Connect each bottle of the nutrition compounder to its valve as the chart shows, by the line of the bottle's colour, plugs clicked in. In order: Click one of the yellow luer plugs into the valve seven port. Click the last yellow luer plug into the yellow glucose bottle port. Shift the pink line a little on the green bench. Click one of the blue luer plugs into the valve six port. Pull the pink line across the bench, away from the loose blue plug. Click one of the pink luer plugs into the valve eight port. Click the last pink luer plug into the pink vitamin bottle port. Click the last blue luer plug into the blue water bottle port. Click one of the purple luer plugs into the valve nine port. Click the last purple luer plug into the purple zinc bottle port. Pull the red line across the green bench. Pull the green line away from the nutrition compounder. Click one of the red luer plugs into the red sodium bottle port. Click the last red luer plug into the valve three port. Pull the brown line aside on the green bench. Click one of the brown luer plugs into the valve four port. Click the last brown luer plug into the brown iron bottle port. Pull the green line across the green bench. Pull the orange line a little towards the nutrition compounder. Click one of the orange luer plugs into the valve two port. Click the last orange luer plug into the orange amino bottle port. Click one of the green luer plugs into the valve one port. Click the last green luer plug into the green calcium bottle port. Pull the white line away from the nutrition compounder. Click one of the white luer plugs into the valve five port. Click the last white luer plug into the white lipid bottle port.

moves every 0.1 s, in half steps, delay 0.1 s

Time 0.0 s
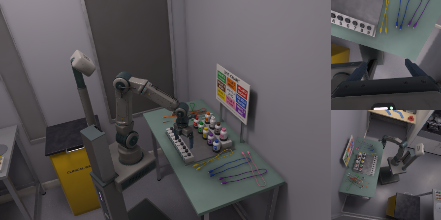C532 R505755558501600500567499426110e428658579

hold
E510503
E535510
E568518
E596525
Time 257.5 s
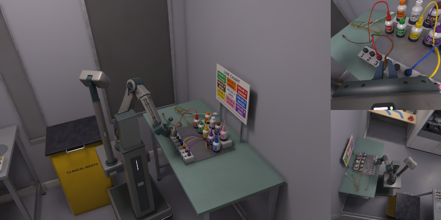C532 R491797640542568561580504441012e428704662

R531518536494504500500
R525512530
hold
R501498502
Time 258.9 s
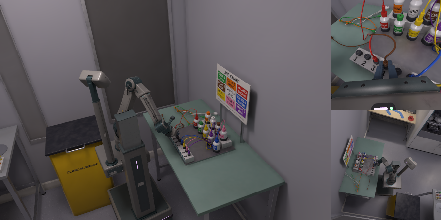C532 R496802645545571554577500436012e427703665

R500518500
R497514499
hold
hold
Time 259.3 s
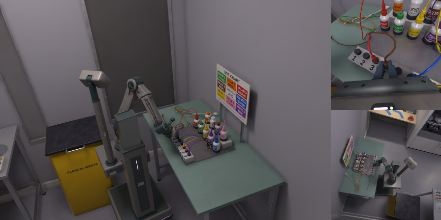C532 R496804645546570555577500436012e430705665

hold
hold
R500516500
R498522501
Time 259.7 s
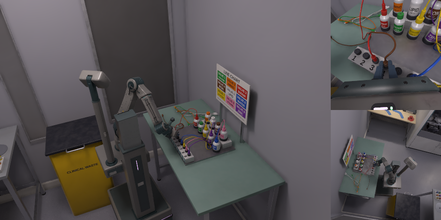C532 R496804645546570555577500436012e430705665

R498522501
hold
R499514498
hold
R499512498
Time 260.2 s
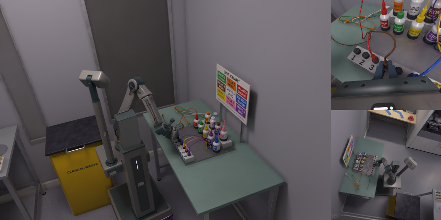C532 R496806645546569556577500436012e431705665

R499506498
R499498498
hold
R499496498
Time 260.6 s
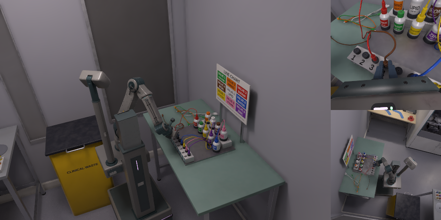C532 R496806645545571555577500436012e430705666

hold
hold
R499496498500502500516
hold
hold
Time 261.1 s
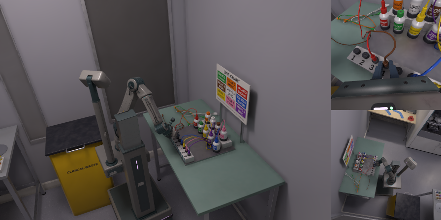C532 R496805645545571554577500436028e430705666

hold
R497496497
R490488491
R482474479
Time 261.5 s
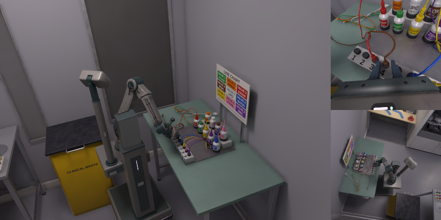C532 R495804644545571554576500435028e429704666

R473458469
R475456470504498507497
R486468484508496518500
R498478494510498530500
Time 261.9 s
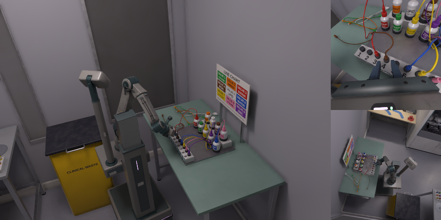C532 R490796639543571556577504436025e423702663

R501474502510498537500
R500466506509500539500e536516518
R504464511509502539500
R506462517509506539500
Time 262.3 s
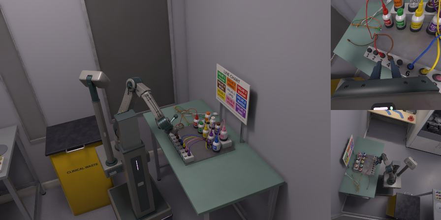C532 R491791639523576561573528437025e429704665

R502458518507510538500
R501458523504512537500
R500458530504514537500
R499462534503518535500
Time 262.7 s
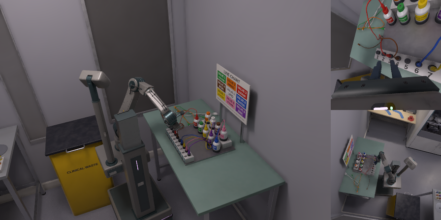C532 R491782644507578563558548434025e432706668

R498464537503520533500
R493468542503522533500
R492472545502524531500
R489478548500526530500e476494523
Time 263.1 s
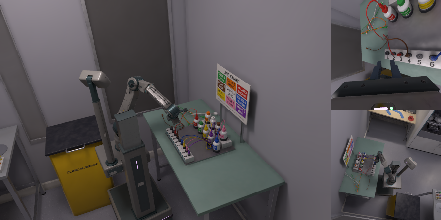C532 R490775652498577564534561428025e430705671

R486484551500528530500
R485490556501528527500
R483494556500528525500
R479500558500530525500
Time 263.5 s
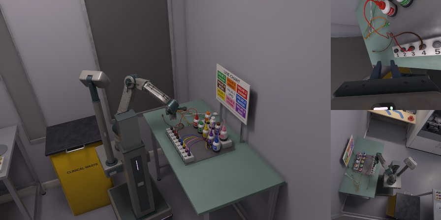C532 R488772662495576564506565424025e424704676

R478506560500530525500e456488513
R477512563500530525500
R478516565500530525500
R476520565500530525500
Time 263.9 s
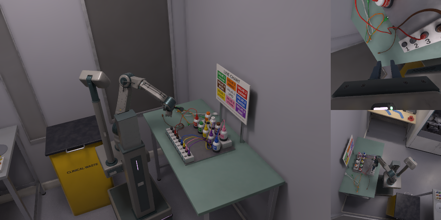C532 R483774675496576565478563426025e414701678

R474524566500532525500e463496515
R474528568502532525500e470502529
R473532570502530525500
R473536570501530527500
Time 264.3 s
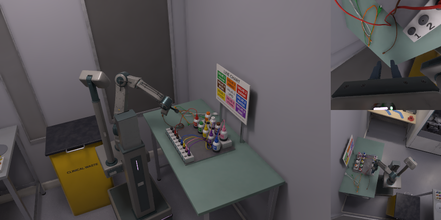C532 R478780691497574567448556436025e405700684

R473538570501530527500
R475540570501528527500
R477542569501528527500e490520556
R478544571501528527500e492522558
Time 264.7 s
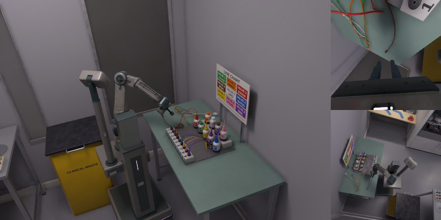C532 R472788706497573568426544450025e402704695

R479544570501526529500e495522553
R481544568500526530500e500524549
R486544564500524532500e503526547
R487542561500524532500e509526545
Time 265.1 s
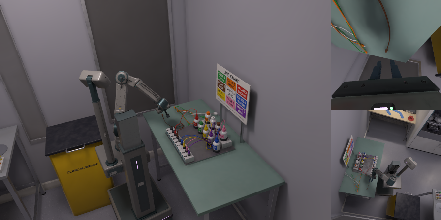C532 R469796719495572569411529463025e401707703

R491540554498522532500e513528544
R492538545496520531500
R495534535497516528500
R499532522499512522500
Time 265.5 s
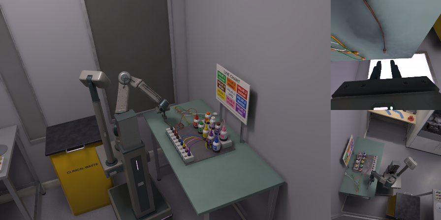C532 R467805730489571569403507477025e404713712

R501532508
R501532502
R500524500
R499514498
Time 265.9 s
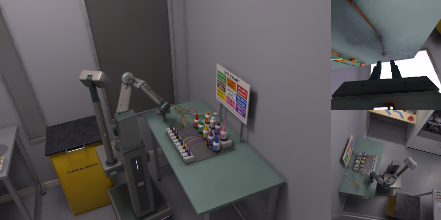C532 R467811732486570570402500481025e409717717

R499504498
hold
hold
R498518532500506500500
R495536561500510500500e481526536
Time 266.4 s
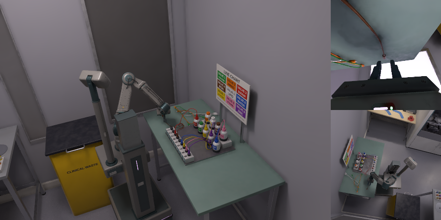C532 R467812731486570570402500481025e410718717

R491544568498510501500
R494538551
R499530528500504500500
R500524513
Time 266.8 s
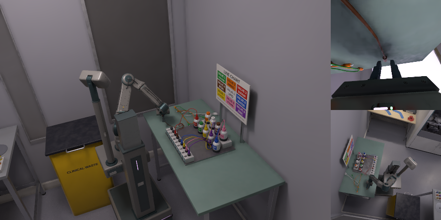C532 R466820743490571570401499487025e406723724

R499518503
R498512501500500500491
R500506500
R500506500
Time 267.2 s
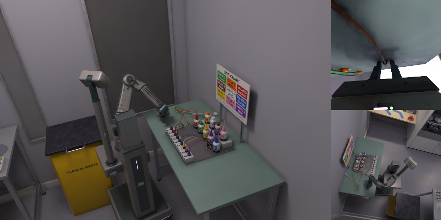C532 R466824745491571570401500488024e407726726

hold
hold
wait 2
R498504501498500501483
R498502501
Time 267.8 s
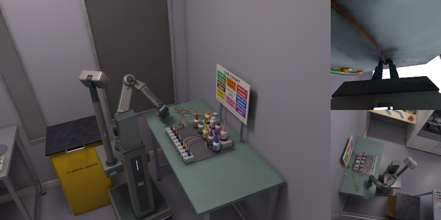C532 R466824745491570571401500488017e408726727

hold
hold
hold
hold
R502490499496492495500
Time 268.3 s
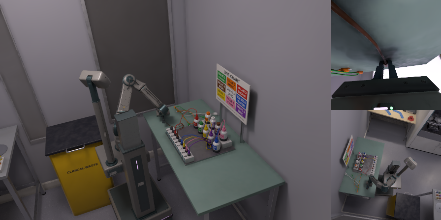C532 R466824745491571570401500488013e407726726

R509476495494486489500
R523458486490478484500e488486489
R535448478487474481500e492486488
R547442469484470478500e499486485
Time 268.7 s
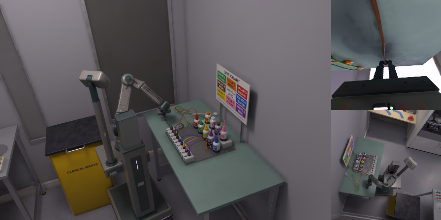C532 R469818743490575565403507476013e406724725

R555436464485470475500e508486485
R564434457485470475500e516490484
R569434455485472475500e522492484
R572434450483472476500e526494485
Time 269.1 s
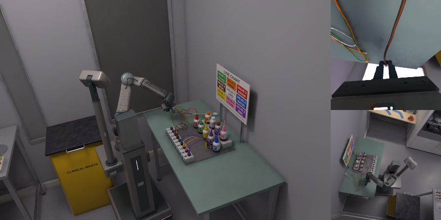C532 R481805735490584554413519455013e407721722

R573434448483472476500e531494485
R577434447485472475500e535496484
R578436444485472474500e539498483
R579438441485474474500e540500482
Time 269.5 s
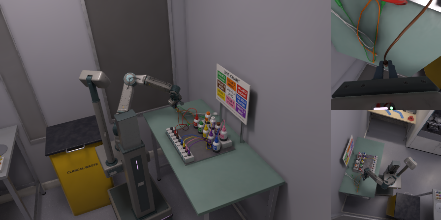C532 R496791724496590543428527436013e413720718

R581440439483474474500e544500479
R582444436483474474500e547502478
R581446434485474474500e547502476
R581450433484474472500e546504474
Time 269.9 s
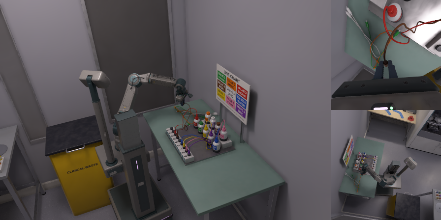C532 R513779711506595531447530420013e422720714

R582454430484474472500e547504471
R581458428484474472500e549506471
R583462426484474472500
R580468424484474472500
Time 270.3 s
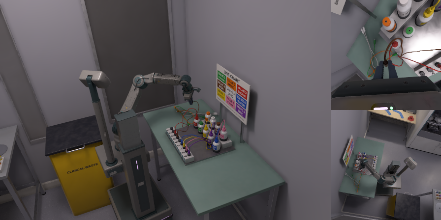C532 R530769696519595523469528409013e433721708

R580472424484476472500
R579478422486476471500e545510464
R581482420486476471500e547514463
R579490421485474469500e543512460
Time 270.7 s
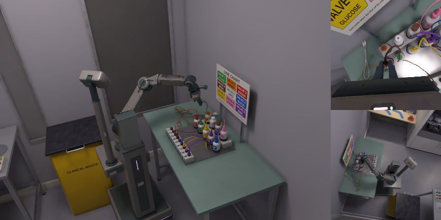C532 R546764680534592517492521403013e442722700

R577498421485474469500e540510457
R573506422489474468500e538510456
R570514426492476469500
R564526432492476469500
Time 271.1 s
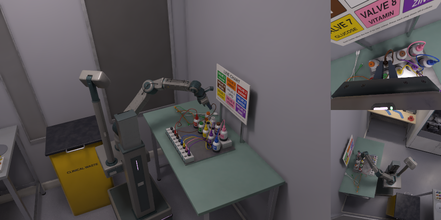C532 R564764662552584518516510402013e454726689

R554536442492476469500
R538544457496478470500
R525550473497482473500
R511550488499490484500
